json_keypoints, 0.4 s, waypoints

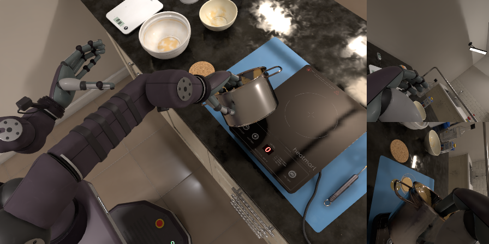R 668 24 217, 28 -52 -81, 73 66 -17, 0, tips 15 30 139, 20 46 140, 5 45 138, -12 48 136, -28 64 120. L 462 264 364, 96 -29 -4, -29 -96 -2, 114, tips 15 24 137, 21 -109 141, 4 -109 141, -13 -110 136, -28 -111 118. Camera 440 -222 895, 14 40 -91, 79 -59 -14
{"right": {"points": [634.6, 86.3, 314.1, 660.7, 17.3, 218.9, 675.4, 30.5, 215.5], "thumb": [15.4, 30.3, 139.3], "index": [20.3, 45.7, 139.9], "middle": [5.5, 45.1, 137.7], "ring": [-12.4, 48.0, 136.0], "little": [-28.1, 63.7, 120.4]}, "left": {"points": [347.2, 298.3, 369.4, 442.5, 199.3, 363.2, 481.4, 327.7, 365.6], "thumb": [15.0, 24.4, 137.4], "index": [21.1, -109.3, 140.6], "middle": [4.0, -109.3, 140.5], "ring": [-12.6, -110.0, 135.9], "little": [-28.0, -111.1, 118.1]}}

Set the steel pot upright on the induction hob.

{"right": {"points": [646.1, 51.1, 324.7, 673.0, -0.1, 219.1, 689.2, 11.6, 219.4], "thumb": [13.2, 58.9, 128.6], "index": [19.5, 38.2, 136.3], "middle": [5.1, 35.3, 130.9], "ring": [-10.2, 35.7, 127.7], "little": [-27.5, 59.8, 119.0]}, "left": {"points": [346.8, 298.2, 369.4, 442.1, 199.3, 363.3, 481.0, 327.7, 365.8]}}
